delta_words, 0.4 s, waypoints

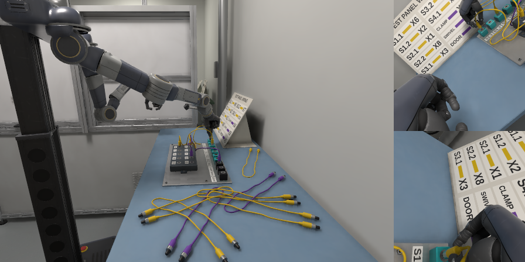R 71 333 1167, 8 100 0, 45 -4 89, 1, tips 14 35 124, 16 57 126, 7 45 63, -10 42 56, -22 42 51. L -272 229 1343, 0 100 0, -100 0 6, 10, tips 17 -30 106, 18 -65 108, 6 -44 74, -10 -40 66, -21 -39 60. Base. Camera 405, 0 26 96, 100 1 0

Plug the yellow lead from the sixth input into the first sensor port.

R left 1 down 15 near 2 tipaway 0 close 1t504524490i505474488m500500500r500499501l501499500 L right 0 tipaway 0 open 1t500501501m499500500r500500500l500500500 B500500500
